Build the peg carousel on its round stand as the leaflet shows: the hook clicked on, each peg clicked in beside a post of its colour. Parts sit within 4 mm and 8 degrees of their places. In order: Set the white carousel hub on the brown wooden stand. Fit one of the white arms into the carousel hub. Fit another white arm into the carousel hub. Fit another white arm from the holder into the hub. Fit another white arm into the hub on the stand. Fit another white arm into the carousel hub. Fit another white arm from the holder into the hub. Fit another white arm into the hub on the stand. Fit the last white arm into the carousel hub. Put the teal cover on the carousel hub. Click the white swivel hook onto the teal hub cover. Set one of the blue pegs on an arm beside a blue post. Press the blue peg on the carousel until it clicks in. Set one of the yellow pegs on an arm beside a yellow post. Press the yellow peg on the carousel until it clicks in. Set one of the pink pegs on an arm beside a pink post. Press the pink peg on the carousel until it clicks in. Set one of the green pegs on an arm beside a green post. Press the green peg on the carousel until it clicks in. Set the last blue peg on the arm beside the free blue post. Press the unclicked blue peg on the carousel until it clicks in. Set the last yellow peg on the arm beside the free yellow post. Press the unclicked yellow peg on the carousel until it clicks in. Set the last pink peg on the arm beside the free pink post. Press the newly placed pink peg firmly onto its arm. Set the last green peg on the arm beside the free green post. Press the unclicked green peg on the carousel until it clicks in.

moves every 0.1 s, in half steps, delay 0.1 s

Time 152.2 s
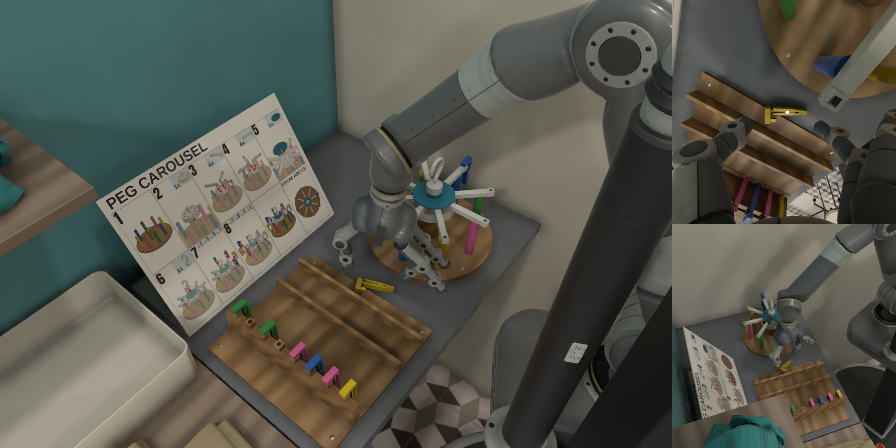C545 R513693415491600498597509479083t500445676i530625657m500552678r470625656e570555366

Rr500501499
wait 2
R499514502497500501500r500498502
R501528503495500501500r500499501
R501532503494500503500
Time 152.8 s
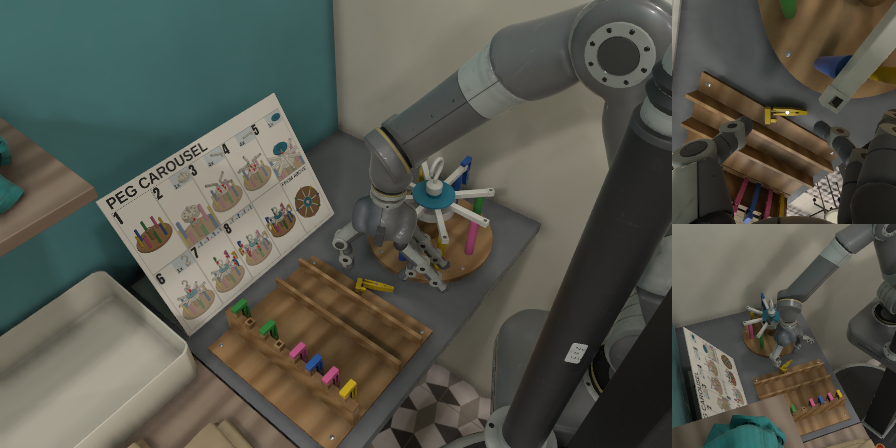C545 R513694415490599497597509479083t500445676i530625657m500552678r470626655e569556367

R501528503494500503500
R502516501
hold
hold
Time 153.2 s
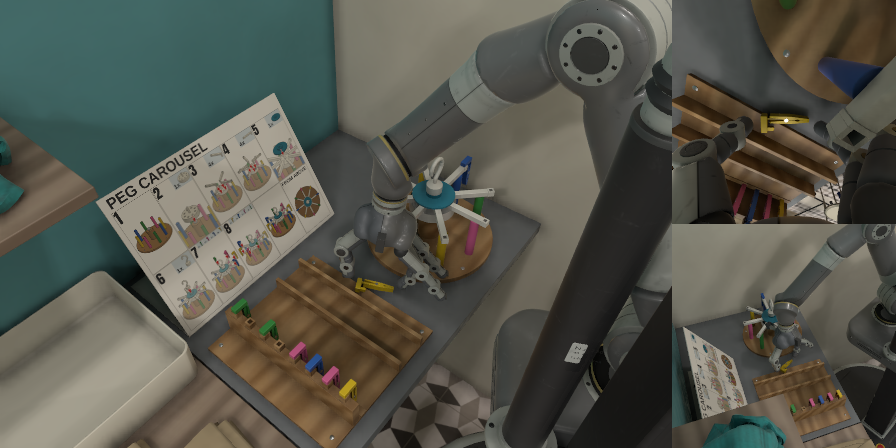C545 R513700415489599493597509479083t500445676i530625657m500552678r470625656e566558372

hold
hold
R500504500
R500508500
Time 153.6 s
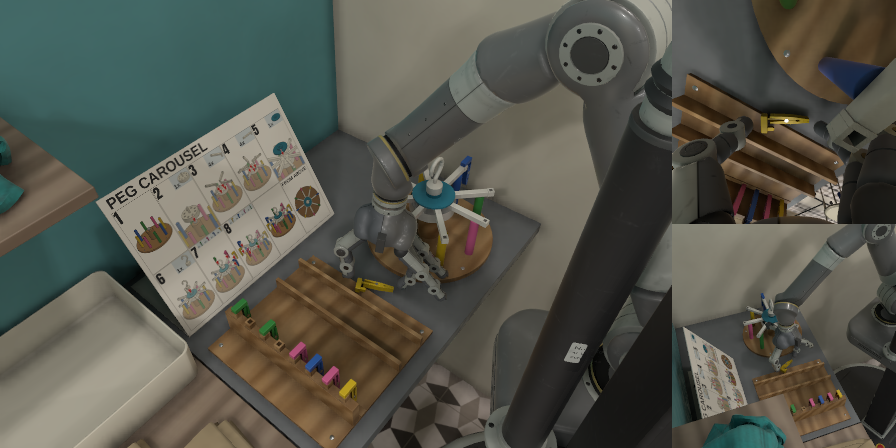C545 R513700415489599493597509479083t500445676i530625657m500552678r470625656e567558372

R500510500
R500510500
R500510500
R500510500
